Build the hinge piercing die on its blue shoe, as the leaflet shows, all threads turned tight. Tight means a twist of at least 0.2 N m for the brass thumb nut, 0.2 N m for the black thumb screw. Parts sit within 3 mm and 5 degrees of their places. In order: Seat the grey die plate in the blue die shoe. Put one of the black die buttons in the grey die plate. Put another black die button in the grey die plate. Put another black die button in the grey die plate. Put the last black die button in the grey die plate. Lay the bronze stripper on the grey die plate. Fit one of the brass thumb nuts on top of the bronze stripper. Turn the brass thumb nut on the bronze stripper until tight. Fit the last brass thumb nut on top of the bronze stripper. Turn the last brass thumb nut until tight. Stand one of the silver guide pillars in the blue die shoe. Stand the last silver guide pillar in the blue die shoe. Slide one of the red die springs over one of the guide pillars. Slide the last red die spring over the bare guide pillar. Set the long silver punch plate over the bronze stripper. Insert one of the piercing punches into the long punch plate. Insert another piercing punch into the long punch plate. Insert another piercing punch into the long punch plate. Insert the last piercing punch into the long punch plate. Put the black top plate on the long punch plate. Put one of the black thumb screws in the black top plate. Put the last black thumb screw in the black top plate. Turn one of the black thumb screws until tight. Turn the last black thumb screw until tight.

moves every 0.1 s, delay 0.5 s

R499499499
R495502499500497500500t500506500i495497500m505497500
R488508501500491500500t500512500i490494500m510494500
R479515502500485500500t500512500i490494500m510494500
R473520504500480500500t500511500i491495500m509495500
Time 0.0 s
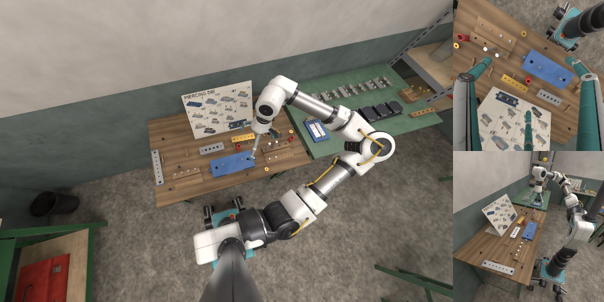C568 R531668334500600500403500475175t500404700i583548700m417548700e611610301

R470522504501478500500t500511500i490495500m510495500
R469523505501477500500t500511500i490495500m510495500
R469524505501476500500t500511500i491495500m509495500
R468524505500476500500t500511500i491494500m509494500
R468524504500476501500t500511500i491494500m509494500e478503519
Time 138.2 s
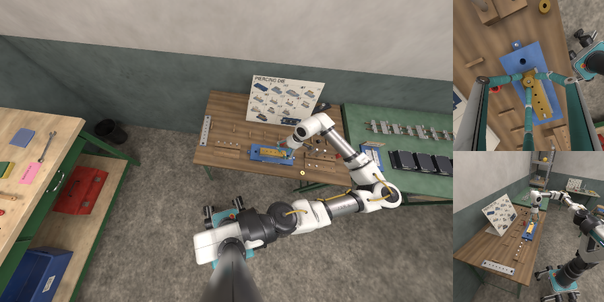C568 R583713336499600500413500451032t500477699i520511700m481511699e637645265

Rt500510496i485491494m514492495
Rt500519492i473484488m525486489
Rt500520492i471483487m527485488
R499498499500504500500
R498498499500512500500t500520493i472482487m529485487
R498498499500519500500t500518493i474483488m527486488
R499498498501524500500i473483488
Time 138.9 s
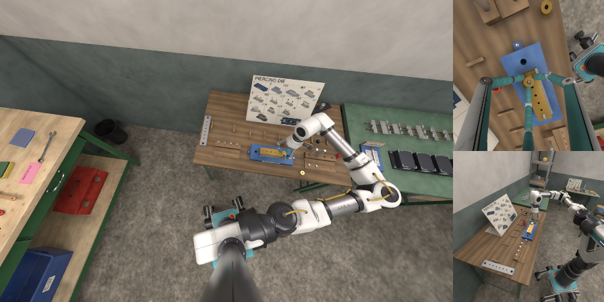C568 R583713336500600500413500451021t500484699i515509699m485509699e636645265

R499498498501525500500i472485488m525485489
R499498498500525500500t500519493i470487487m523484489
R499498498500525500500e501503499
R499498498500525500500t500522492i466487485m526479486
R499498498500525500500t500525491i462486483m529477484
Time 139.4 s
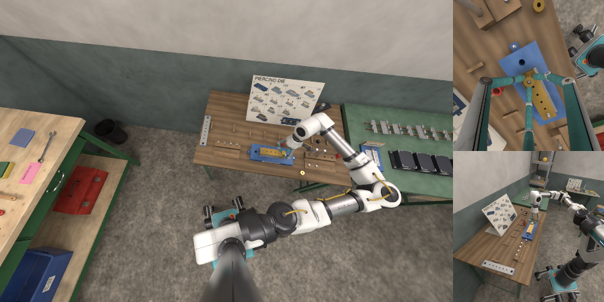C568 R583713336500600500404500470020t500485698i517506699m487510699e636645265

R499498498500525500500t500527489i459484480m532474481
R499498499500525500500i459485480
R498498499500525500500
R498497499500526500500i458486480m531473481
R498497499500526500500
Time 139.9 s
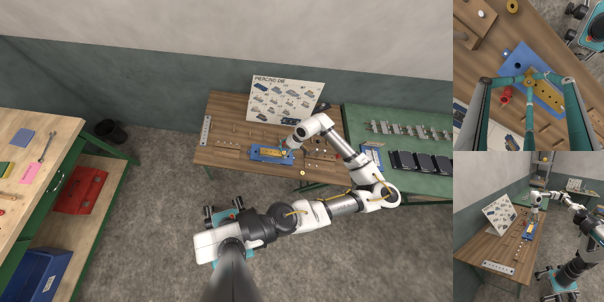C568 R583713336500600500400500506020t500485698i516506699m488511699e636646265

R498497499501526500500
R498497499501525500500i457487480m530472482
R498497499501521500500
R498498499500513500500i456490480m529470482
hold
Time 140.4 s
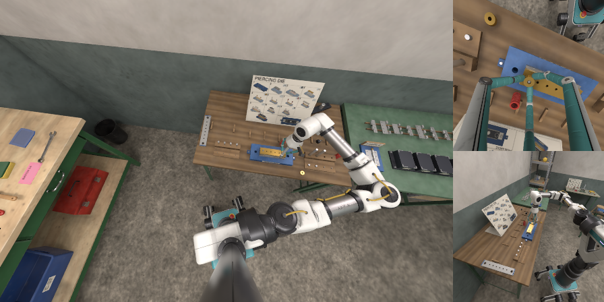C568 R583713336500600500408500538020t500485698i516506699m488511698e636645265

Ri455491480m528468482
hold
hold
Rt500514495i478493492m516485492
Rt500501500i500500501m501500500
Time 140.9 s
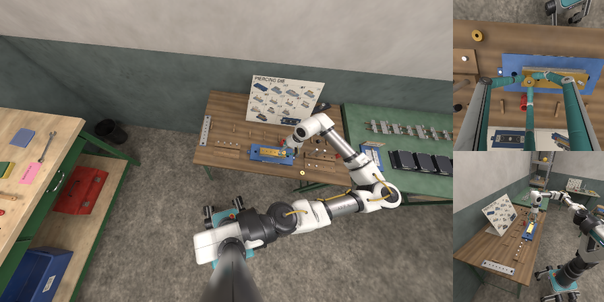C568 R583713336500600500420500560020t500485698i517505699m489511698e636645265

Rt500499500i501501500m499500500
Rt500499500i501502500m498500500
Rt500499499i501502499m498500499
R499498499t500499500i502502500m498501500
Rt500495500i503504500m495501500
Rt500494501i502505500m494500501
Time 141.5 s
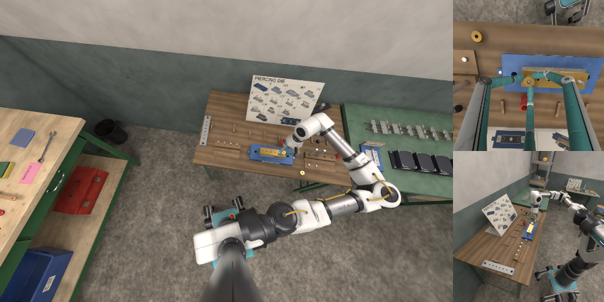C568 R583713336500600500420500561024t500483699i519504700m488513699e636645265

Ri501504500m495499501
Rt500499501m497499501
Ri500501500
Rm499500500
hold
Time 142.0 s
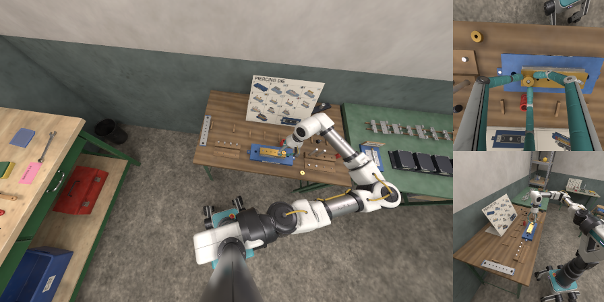C568 R583713336500600500420500561034t500476699i521510699m481513699e636645265

hold
R499499499500483500500t500502499i498499499m503498499
R499499499500465500500t500507498i492496498m508495498
R499499499500450500500t500502500i498500500m502499500
R499498499500448500500t500505499i494497499m506497499
R499498499501462500500t500497501i503502501m496502501
Rt500497501i503501501
Ri504501501
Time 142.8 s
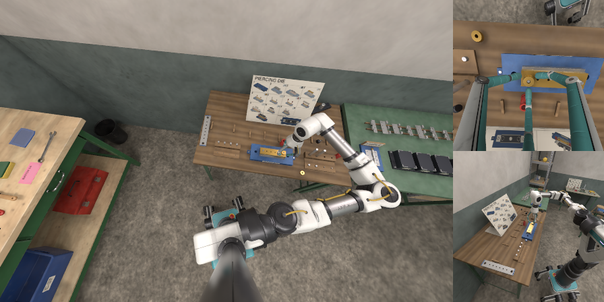C568 R583713337500600500415500553033t500477699i520511699m481512699e636645265

Rt500502501i499499501m502499501
Rt500505500i496498500
Rt500506500m504498500
Rt500506500i495497500m505497500
Rt500501500i499500500m505497500
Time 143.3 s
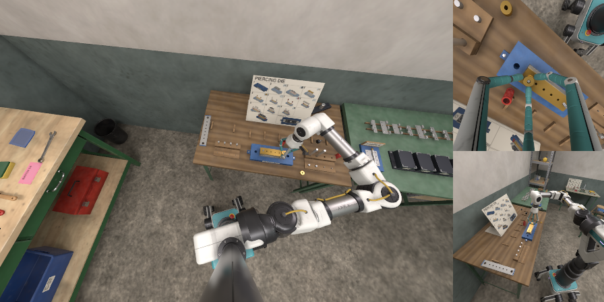C568 R583713337500600500400500502031t500478699i519511699m481511699e637645265

Rt500502499i498499499m502499499
Rt500513495i485491494m515491494
Rt500524491i472484488m527484487
R499498498500501500500
R499498498500507500500i472484488
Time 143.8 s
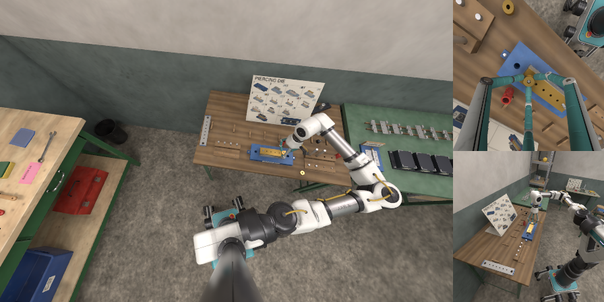C568 R583713337500600500400500501022t500483700i516509699m486509700e637645265

R499498498500514500500t500523491i472484487m527483487
R499498498500519500500t500525490i468482485m530481485
R499498498500522500500t500528488i464481482m533478482
R499498498500522500500t500530488i461482481m534475481e500503500
R498498498500523500500i460483481m532474481
R498498497500523500500t500529488i459486481m530472482
R498498498500523500500i458487480m529470481
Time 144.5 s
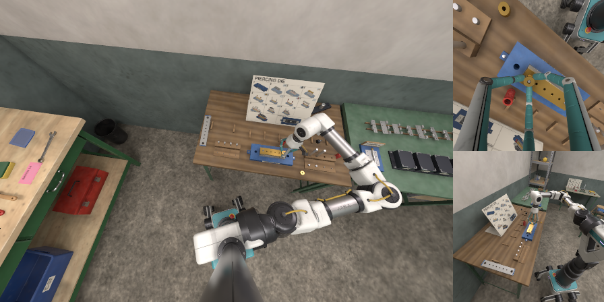C568 R583713336500600500401500513020t500484699i517507699m488510699e636645265

R498498499500523500500i459489481m529468481
R499498499500521500500i458492482m528466481
R499497499500515500500i458494482m526464481
Ri457496482m525462480
Rt501528489i456498482m526462480
